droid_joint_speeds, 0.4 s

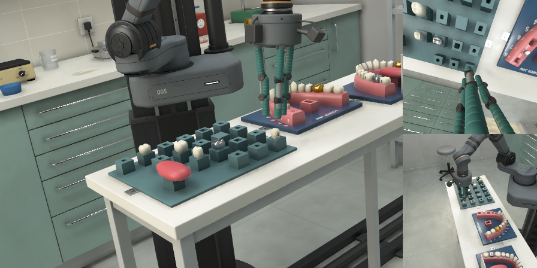R joints 27 -83 27 99 -28 69 135, 430 197 59, 7 -13 -99, -100 6 -8, 27. Torso joints 754. Base. Camera 1458 -62 390, -94 9 -32, 14 98 -14

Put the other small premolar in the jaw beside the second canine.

[0.20, 0.04, 0.02, 0.07, 0.40, -0.26, -0.30, 0.79, 0.000, 0.000, 0.000, 0.000]
